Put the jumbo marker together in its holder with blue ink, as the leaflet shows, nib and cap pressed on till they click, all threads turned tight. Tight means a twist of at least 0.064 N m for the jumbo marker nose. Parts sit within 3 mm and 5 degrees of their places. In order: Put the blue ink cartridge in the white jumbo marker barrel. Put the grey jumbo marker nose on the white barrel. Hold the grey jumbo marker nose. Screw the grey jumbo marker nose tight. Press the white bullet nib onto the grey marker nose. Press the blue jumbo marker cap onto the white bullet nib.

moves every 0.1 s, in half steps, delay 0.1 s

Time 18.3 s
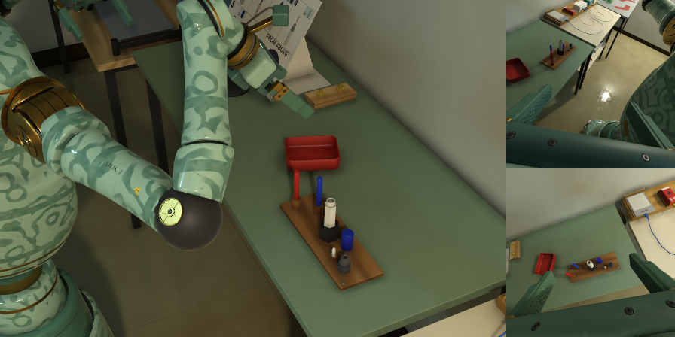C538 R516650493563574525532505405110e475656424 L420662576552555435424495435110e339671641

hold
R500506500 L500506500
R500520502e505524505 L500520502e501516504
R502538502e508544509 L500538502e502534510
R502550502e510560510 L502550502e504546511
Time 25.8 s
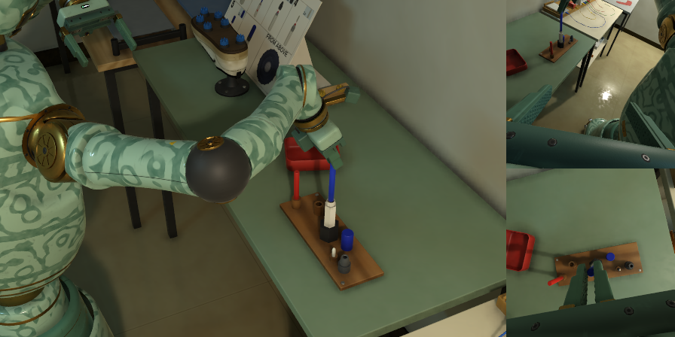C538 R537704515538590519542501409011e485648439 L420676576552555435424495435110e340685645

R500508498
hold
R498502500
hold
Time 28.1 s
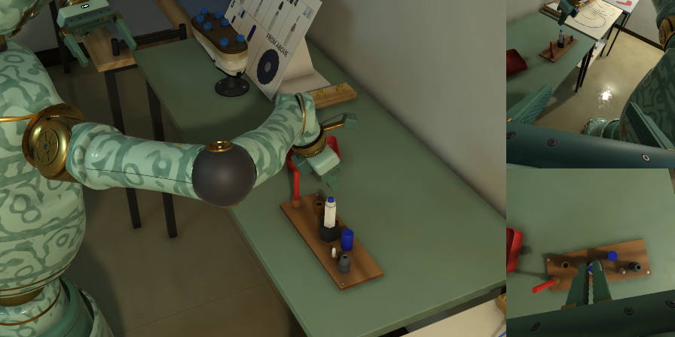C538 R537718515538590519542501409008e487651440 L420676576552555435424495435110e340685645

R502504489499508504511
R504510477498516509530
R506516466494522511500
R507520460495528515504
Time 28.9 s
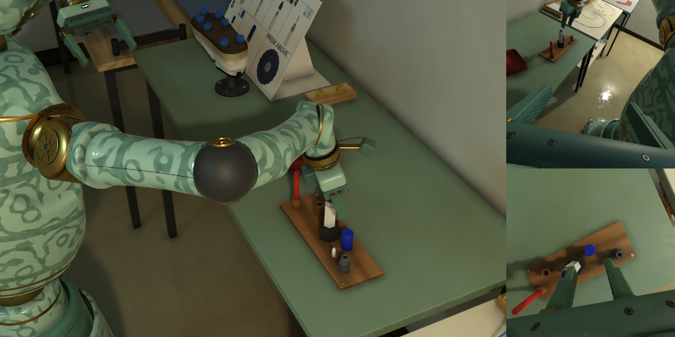C538 R539724503527596505514501401042e487650441 L420676576552555435424495435110e340685645

R505526460498532519500
R505528462499532518500
R505530464501532516500
R504532469503532516500
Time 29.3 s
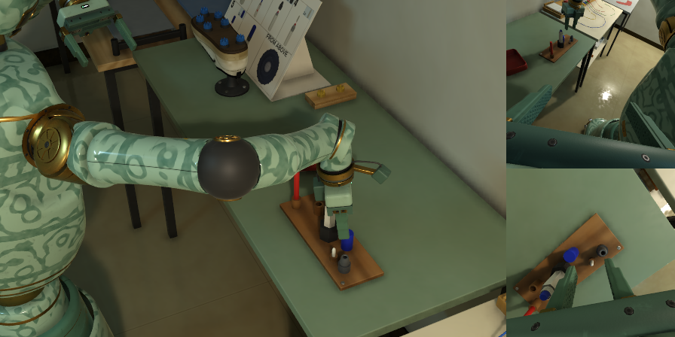C538 R541730495514599500490501400042e488651443 L420676576552555435424495435110e340685645

R501534475503530516500
R501532482503526514500
R500524488502520510500
R499516494502514508500
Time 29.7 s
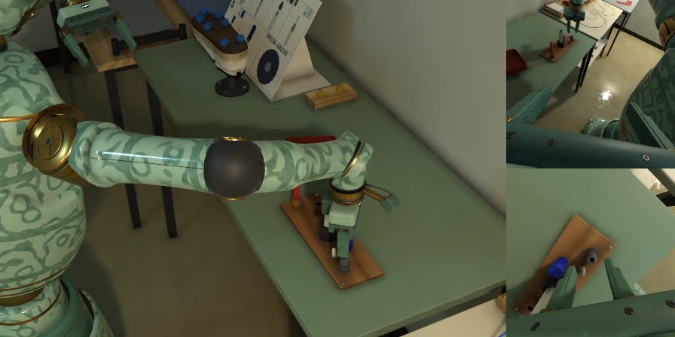C538 R541737490503600500470501405042e490652446 L420677576552555435424495435110e340685645

R498508498501508504500
hold
hold
hold
R500518500
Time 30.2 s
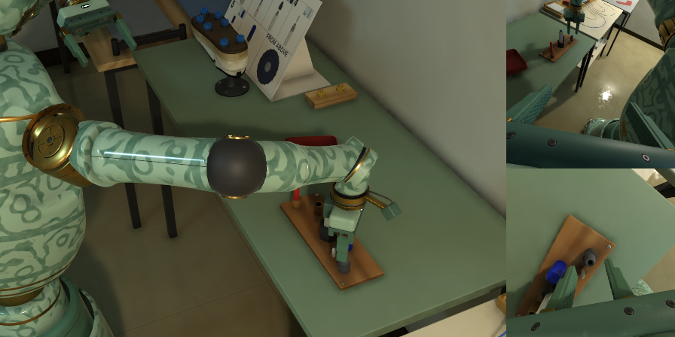C538 R541739490500600501465501406042e491653447 L420676576552555435424495435110e340685645

R500534500502498500500
R502540500
R502536500
R500534500
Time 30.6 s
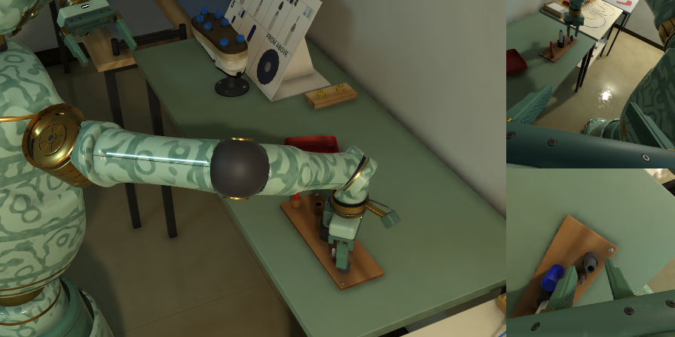C538 R541745490500600501466501406042e492655449 L420677576552555435424495435110e340685645

R498530500
R498518500
R500506500
hold
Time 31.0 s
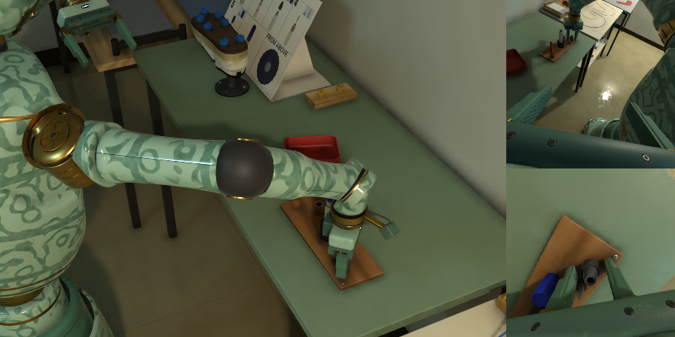C538 R541751490500600501466501406042e493657451 L420677576552555435424495435110e340685645

hold
R500498500500500500460
R500498500500500500460
R498498500500500500470
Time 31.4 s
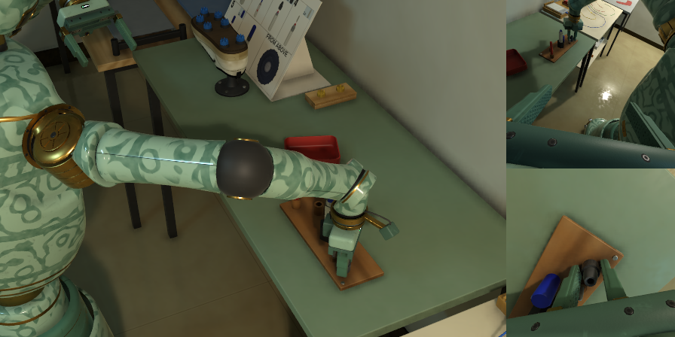C538 R541751490500600501466501406024e493657451 L420676576552555435424495435110e340685645

hold
hold
hold
R500482500500494500500
R498462502500486500500
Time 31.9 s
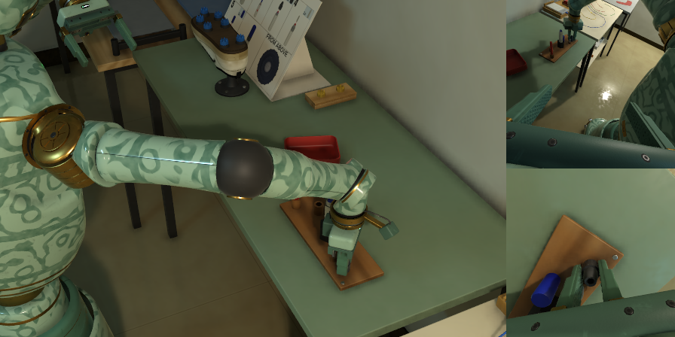C538 R541751490500600501466501406024e493657451 L420677576552555435424495435110e340685645

R498446509500476500500
R495440517500470500500
R493436528500466500500
R490438534500464500500
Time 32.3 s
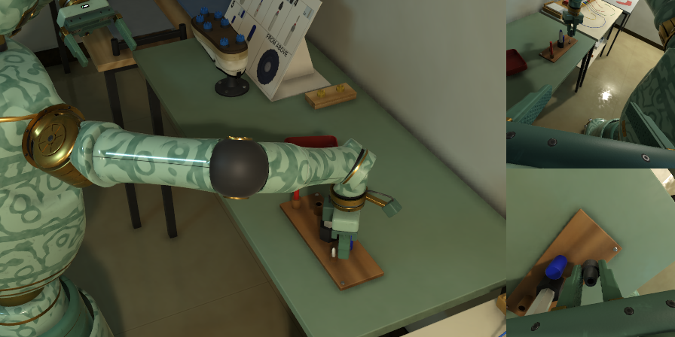C538 R541740493501600502484502401024e492654448 L420676576552555435424495435110e340685644

R491442540500464500500
R490446545500464500500
R489452549500464500500
R488454553500464500500
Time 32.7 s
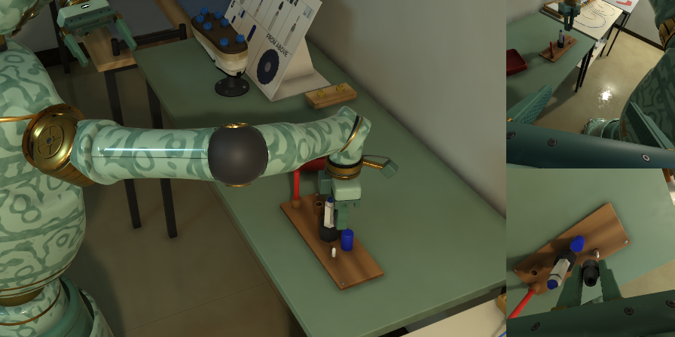C538 R539728501501600501510501401024e491650450 L420677576552555435424495435110e340685645

R488464553500466500500
R487474551500470500500
R491490538500476500500
R494504522500484500500
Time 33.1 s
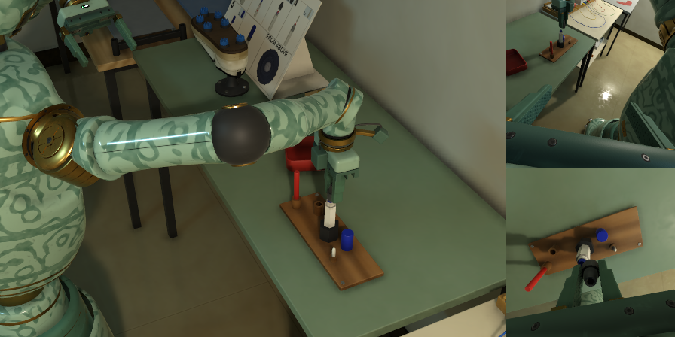C538 R536721512501600501533501406024e492645457 L420677576552555435424495435110e341685645

R498506509
R498502502
hold
hold
hold
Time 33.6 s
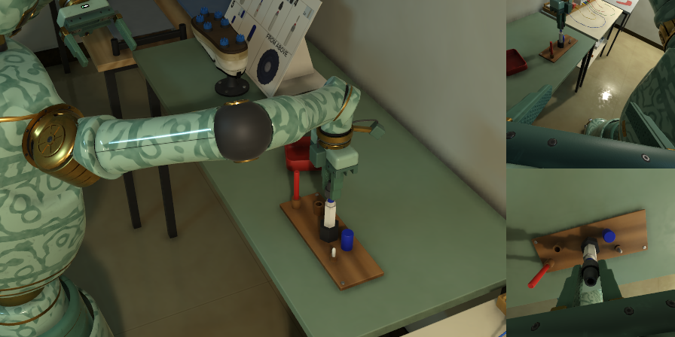C538 R536722514501600501538501407024e493645459 L420676576552555435424495435110e341685645

R500502500
R500506502
R500508502
R498508500
R498508500
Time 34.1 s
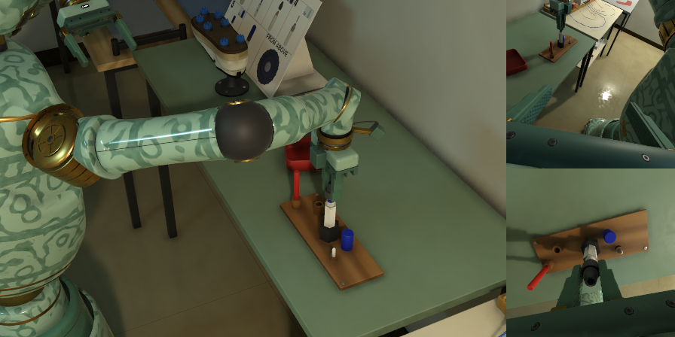C538 R536724515501600501538501407024e493646460 L420677576552555435424495435110e340685645

R500508498
R500508500
R500508500
R498508500
